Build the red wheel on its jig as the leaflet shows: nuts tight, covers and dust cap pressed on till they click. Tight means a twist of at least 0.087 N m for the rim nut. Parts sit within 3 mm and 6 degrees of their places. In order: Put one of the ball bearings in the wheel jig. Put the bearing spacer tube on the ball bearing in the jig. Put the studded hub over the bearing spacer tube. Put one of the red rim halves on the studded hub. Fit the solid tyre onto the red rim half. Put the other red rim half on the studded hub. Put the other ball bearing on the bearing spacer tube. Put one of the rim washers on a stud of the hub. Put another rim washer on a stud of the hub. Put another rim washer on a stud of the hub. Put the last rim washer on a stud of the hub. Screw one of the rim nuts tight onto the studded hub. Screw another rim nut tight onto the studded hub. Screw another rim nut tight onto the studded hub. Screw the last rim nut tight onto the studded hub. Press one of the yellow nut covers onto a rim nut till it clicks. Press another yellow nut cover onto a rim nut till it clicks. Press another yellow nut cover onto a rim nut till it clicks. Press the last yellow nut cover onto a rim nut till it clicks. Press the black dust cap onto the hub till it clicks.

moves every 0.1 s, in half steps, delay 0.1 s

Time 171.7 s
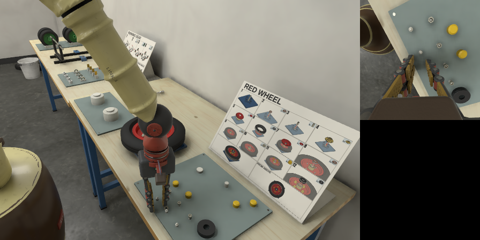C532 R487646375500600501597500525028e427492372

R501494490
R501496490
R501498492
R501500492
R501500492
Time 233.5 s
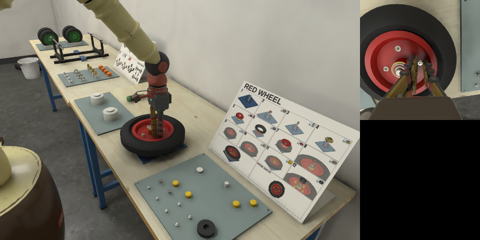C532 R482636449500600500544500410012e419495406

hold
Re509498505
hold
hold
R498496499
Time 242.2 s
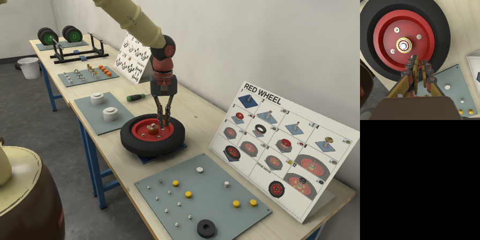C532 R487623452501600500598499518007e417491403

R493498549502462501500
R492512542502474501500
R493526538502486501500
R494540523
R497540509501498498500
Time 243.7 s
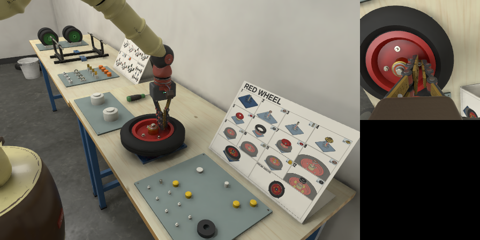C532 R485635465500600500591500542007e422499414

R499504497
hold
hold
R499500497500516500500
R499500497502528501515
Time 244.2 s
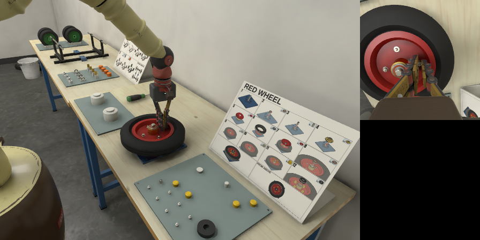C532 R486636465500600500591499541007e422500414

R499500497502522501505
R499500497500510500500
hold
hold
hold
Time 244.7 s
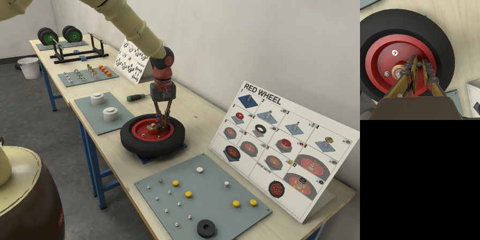C532 R486636465500600501596500528012e422500414

R497496497500496500500
R499496496500484500500
R501496498500470500500
R492496512501464498500
R481496523501462498500
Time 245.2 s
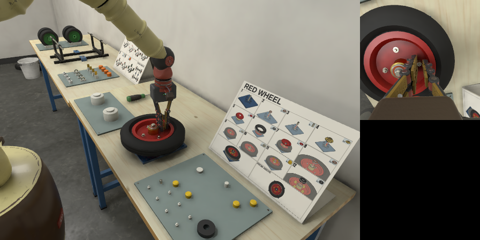C532 R486636465500600500591500542012e423500414

R479496518500462500500
R483496500500464500500
R501496479502476501500
R518496468502488501500
R523498472
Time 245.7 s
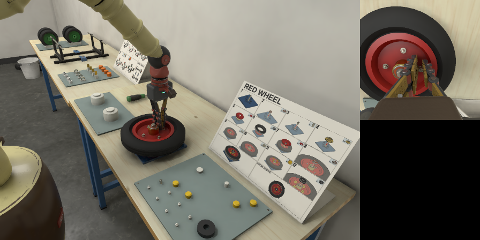C532 R483636467500600501575499566011e421499415

R515498486
R492496510498500499500
R475496527
R474496518
R485496499
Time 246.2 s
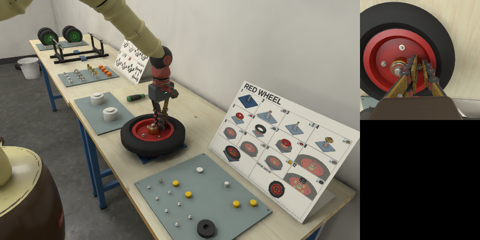C532 R483636468500600500574500567012e421500415

R506496477
R522496468
R524498475
R515498486
R492496510
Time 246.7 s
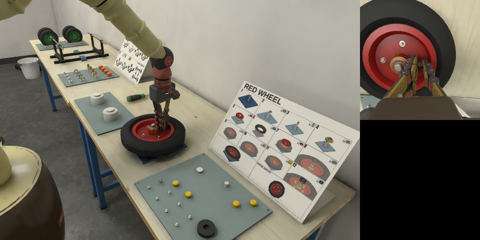C532 R486636465500600501574499567012e422500414

R475496527
R474496518
R485496499
R506496477
R520496467
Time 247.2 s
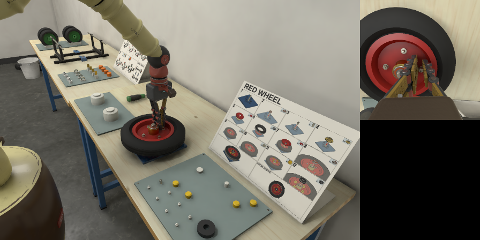C532 R482636468501600500574499567011e420499415

R524498475
R515498486
R492498510
R476496525
R474496518
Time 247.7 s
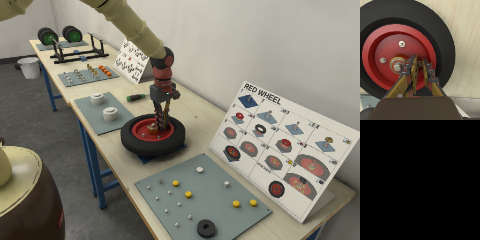C532 R485636466500600501575500567012e422500414

R487496502
R507496479
R520496467
R522498474
R513498488
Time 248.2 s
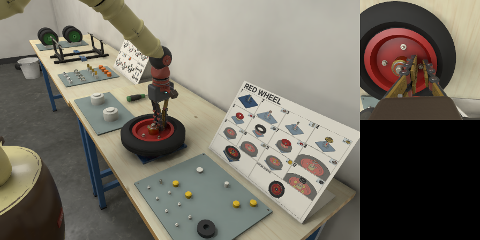C532 R485636465500600501574499567012e422500413

R492496512
R476496525
R475496517
R487496502
R507496479
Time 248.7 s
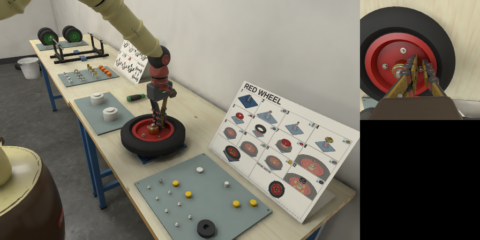C532 R482636468501600500574499567011e421500415

R520498467
R522498474
R512498490
R492496512
R476496525
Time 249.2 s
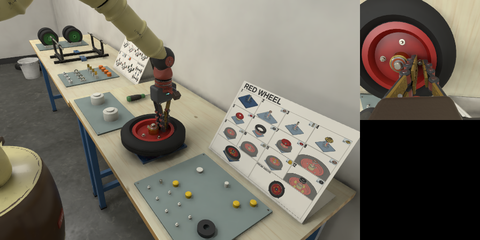C532 R486636465500600501575500567012e422500414

R475496517
R487496500
R507496479
R520496469
R522498474
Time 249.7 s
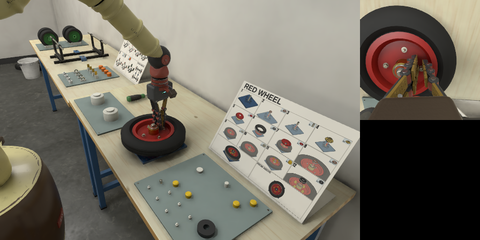C532 R483636467500600501575499567012e421499415

R513498488
R492496510
R476496525
R476496519
R487496500
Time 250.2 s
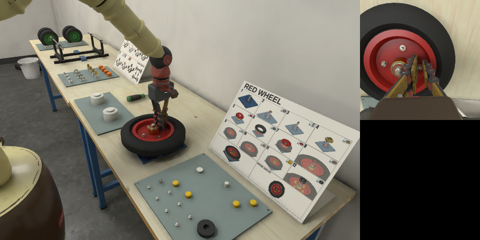C532 R483636468500600500575500567012e421500415

R506496479
R520498467
R522498474
R512498490
R492496512
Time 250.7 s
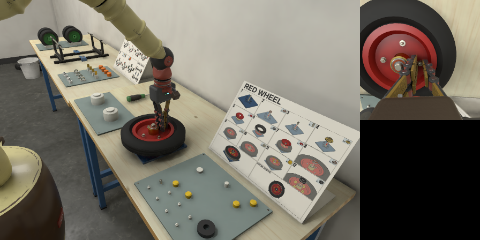C532 R486636465500600501574499567012e422500413

R476496525
R475496517
R485496499
R507496479
R522496469502502501500
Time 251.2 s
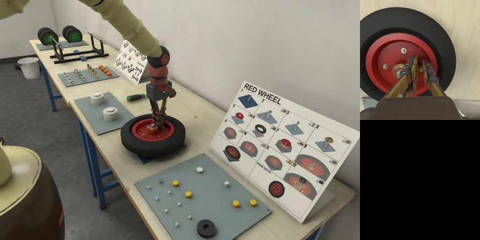C532 R482636468501600500574499567011e420499415

R521498476500516500500
R512498485498530499500
R499498497498536499500
R493496502500536500500
R493496502500524500500
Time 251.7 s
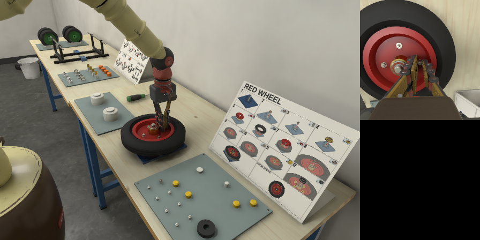C532 R486636465501600501587499550012e422500414

R496496499
hold
hold
R502496494500484500500
R503496497500468500500
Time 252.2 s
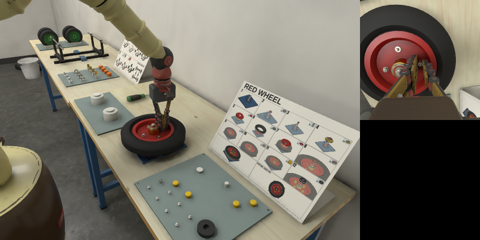C532 R485636465501600501590499544012e422500414

R492496510500462500500
R479496522500464500500
R478498515500478500500
R487496500
R506496479
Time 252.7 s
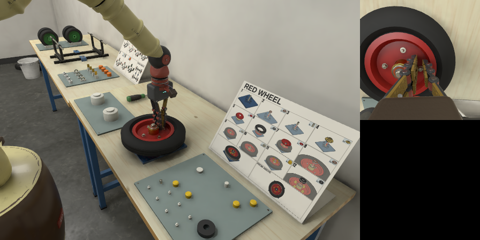C532 R482636468500600500575500567012e421500415

R520496469
R525496473
R515496486
R492496512
R475496527
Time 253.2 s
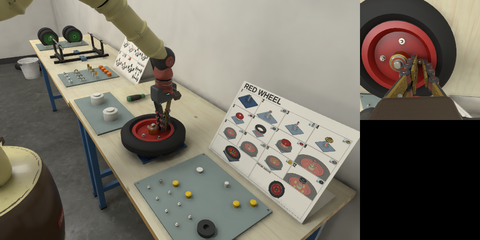C532 R486636464500600501575500566012e423500413

R476496519
R487498500
R506498479
R520496467
R525496473
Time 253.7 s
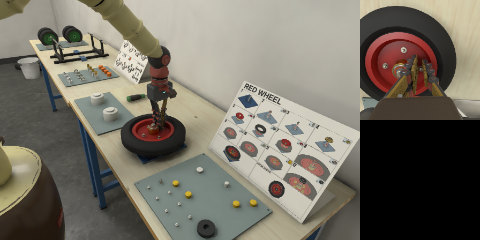C532 R483636467500600501575499566011e421500415

R515498486
R492498512
R475496527
R476496519
R487496500
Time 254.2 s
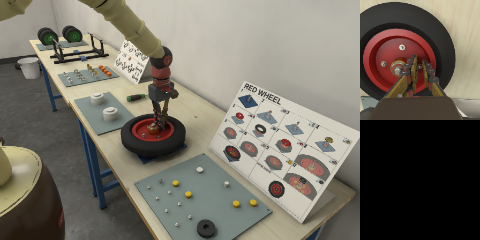C532 R483636468500600500575500566012e421500415

R506496479
R520496467
R525496473
R515498488
R492496512
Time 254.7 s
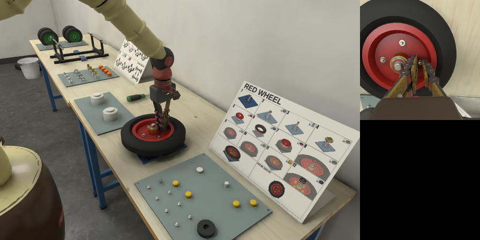C532 R486636464500600501575499566012e422500413

R475496527
R476496519
R487496500
R506496477
R520496467
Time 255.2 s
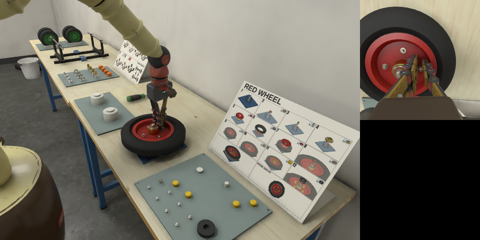C532 R482636468501600500575499566011e421500415

R522498474
R512498491
R492498512
R476496525
R475496517
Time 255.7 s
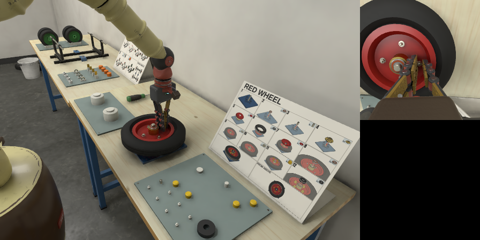C532 R484637467500600500575500566012e421500415

R487496502
R507496481
R520496469500502500500
R519496477500516500500
R511496487499530502500
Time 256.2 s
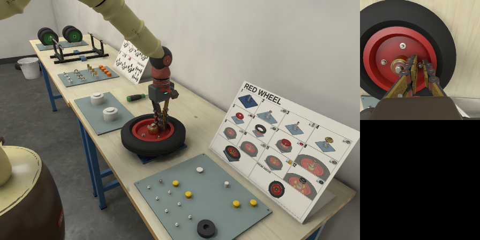C532 R485636465501600500576499565012e421500414

R501496498500536500500
R495496502500536500500
R493496502500522500500
hold
hold
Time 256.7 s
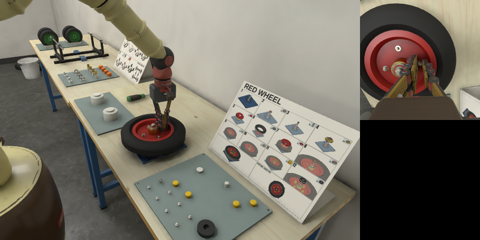C532 R485636465500600500590500544012e422500414

hold
hold
R499498497501508498500
R501500498501514498488
R499498497500510500500
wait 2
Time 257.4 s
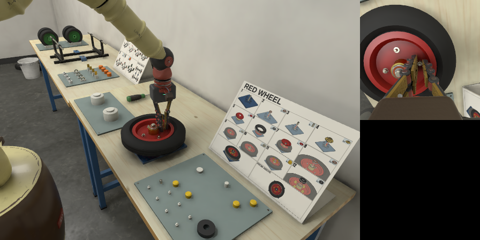C532 R486637465500600500593500538011e422500414

hold
hold
R497496497500502500500
R497496497500512500500
R499496497500522500500
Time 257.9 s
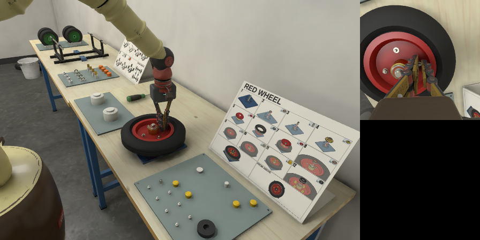C532 R486637465501600500593499537007e422500414

R499496497500528500500
R499496497500530500500
R499496497502530501500
R499496497502530501500
R499496497500530500500
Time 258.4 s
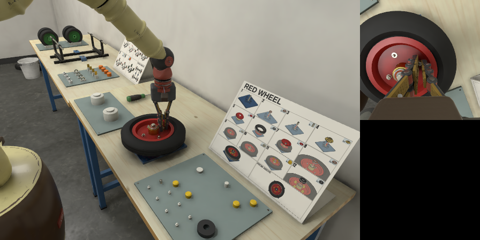C532 R486637465500600501599500515006e422500414

R499496497500528500500
R499496497500518500500
R499496497500506500514
R499496497500500500506
hold
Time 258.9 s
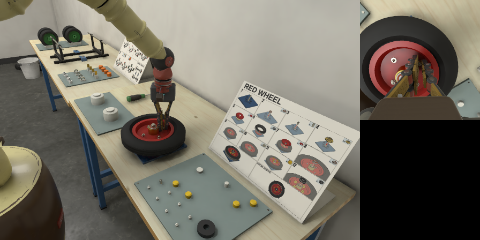C532 R486637465500600501600500497007e422500414

hold
hold
hold
R496498499
hold
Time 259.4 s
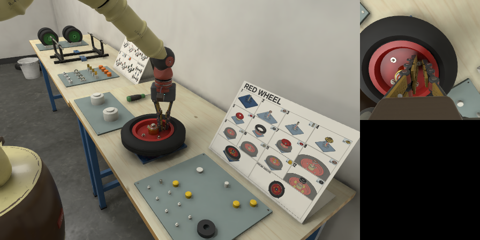C532 R486637465500600501600500497012e423500414

hold
hold
R498474499
R497450497501502498504
R499426485
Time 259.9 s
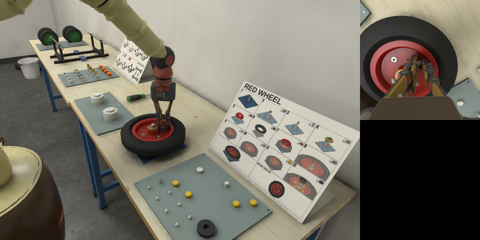C532 R486634465500600500600500497013e422500414

R496428469500498500500
R499448461499486502500
R502472458499474502500
R503490450500468500500
R499494442500464500500
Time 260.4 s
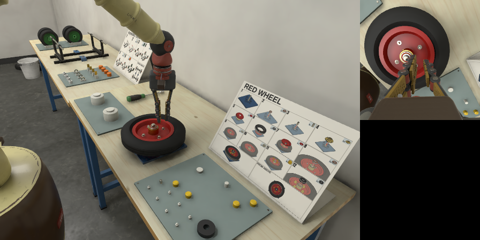C532 R486622457500600501600500509016e417492406

R498494434500464500500
R498496427500464500500
R500500423498462499500
R500504423498462499500
R501508426498462499500
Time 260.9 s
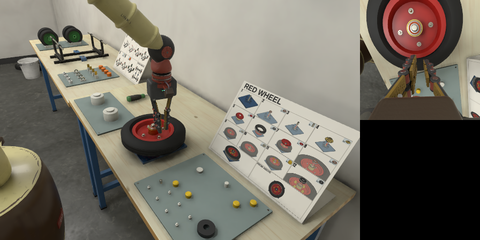C532 R486622439500600501591499542016e414488397

R501512426500464500500
R499520425500464500500
R501526426498464499500
R500528428498462499500
R500530428498462499500
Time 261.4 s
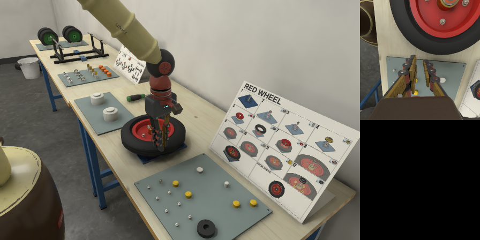C532 R487628418500600501569499572016e416488389

R499532425500462500500
R500530428500464500500
R500528441498470499500
R498528459498476499500
R498532476
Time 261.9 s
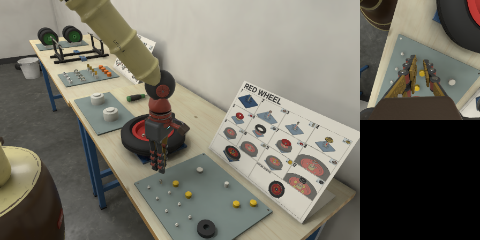C532 R488636402500600501547500588016e419490384

R498534487
R498522493
hold
hold
hold
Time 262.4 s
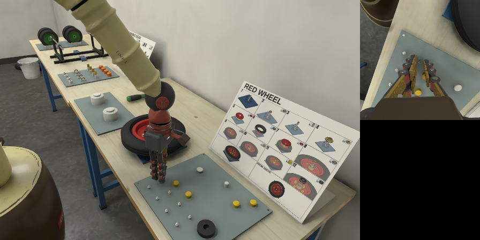C532 R488642400500600500544500590016e423493383

R501504498501498498500
R501512498
R501518498500500500500
R499516497
R498510499
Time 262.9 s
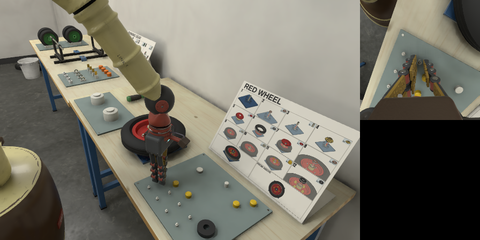C532 R488646400500600500543500590016e424494384

hold
hold
R497496497500500500484
hold
hold
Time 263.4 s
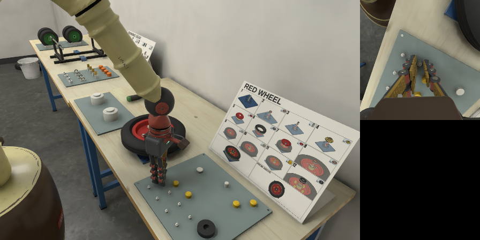C532 R488647400500600500543500590016e425495384

hold
hold
hold
hold
hold
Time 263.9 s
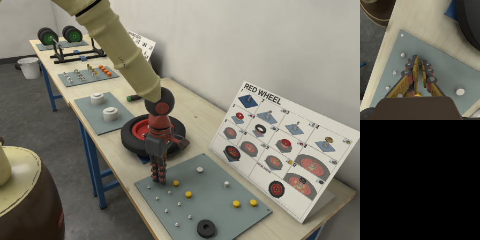C532 R488647400500600500543500590007e425495384

R498474499
R498450506
R493436521500494500500
R487440538500488500500
R484446558500478500500
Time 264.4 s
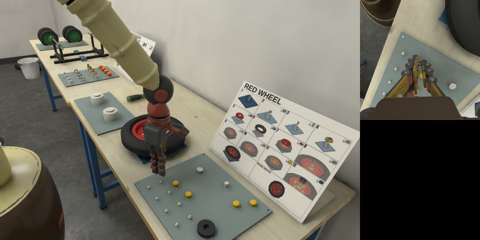C532 R487637403501600500541500591007e420491384

R481452572502470501500
R479454582502466501500
R475452589501466503500
R473454592501464503500
R472460596502464501500
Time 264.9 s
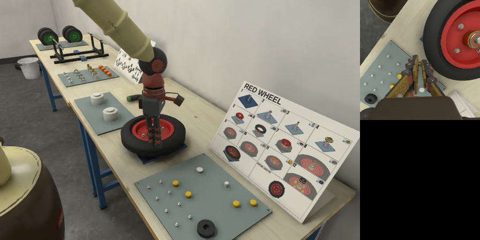C532 R481625424501600500514500599007e411486390

R471474598502464501500
R473486601502462501500
R472500603502462501500
R473506599502462501500
R475506582502462501500
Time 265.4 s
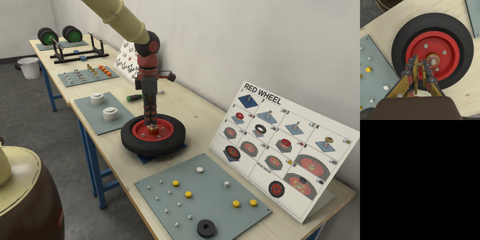C532 R474621451501600499480501598007e408486400

R480508567504466501500
R484522552504478501500
R488536540502490501500
R491544524
R497542509
